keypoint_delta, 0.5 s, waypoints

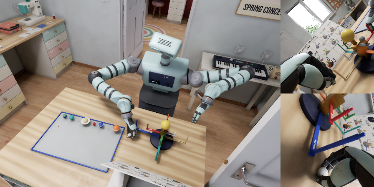R -4 872 595, -19 97 -15, 64 0 -77, 16, tips 13 24 104, 20 53 105, 6 53 106. L 355 737 609, -19 94 -29, 52 34 78, 0, tips 13 -35 104, 20 -42 105, 5 -41 105. Base. Camera 888, 4 67 74, 100 -7 0

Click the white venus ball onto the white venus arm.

R500488500510500488490500512t501511497i499495498m499494497 L500500500502502503498499496t500497499i499502499m500502499 B500500500
